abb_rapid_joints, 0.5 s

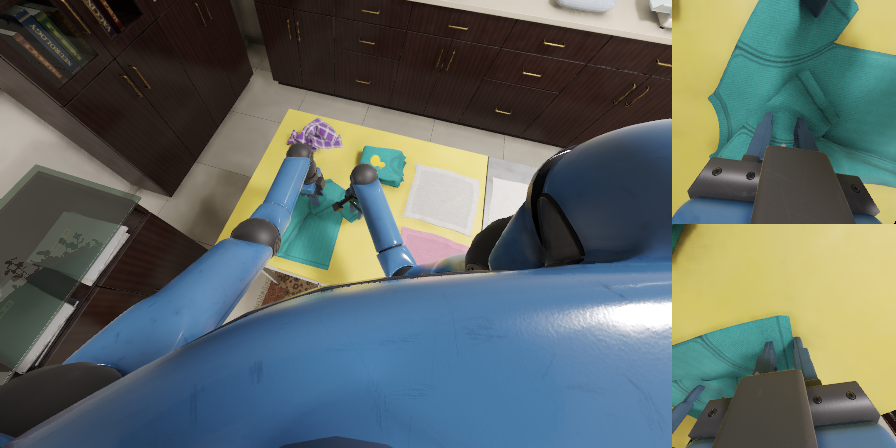R joints 1 2 97 0 -99 65, 446 -219 835, 0 0 -100, -91 -41 0, 26. L joints -30 40 39 10 -81 -97, 549 -98 841, -11 -14 -98, -82 58 1, 32. Torso joints 740. Base. Camera 86 -18 1647, 38 -13 -91, -31 -95 0
T_ROB_R: MoveAbsJ [0.6,1.6,97.1,0.0,-98.7,65.1], vmax, fine, tool0;
T_ROB_R: g_MoveTo 26.3;
T_ROB_L: MoveAbsJ [-29.9,40.4,38.8,10.1,-80.6,-97.2], vmax, fine, tool0;
T_ROB_L: g_MoveTo 32.4;
Set_torso [739.8];
Set_base [0.0,0.0,0.0];

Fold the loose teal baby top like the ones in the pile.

T_ROB_R: MoveAbsJ [0.6,1.9,96.0,0.1,-98.0,65.1], vmax, fine, tool0;
T_ROB_R: g_MoveTo 19.3;
T_ROB_L: MoveAbsJ [-29.8,40.6,38.2,10.1,-80.4,-97.3], vmax, fine, tool0;
Set_base [0.0,0.1,0.0];
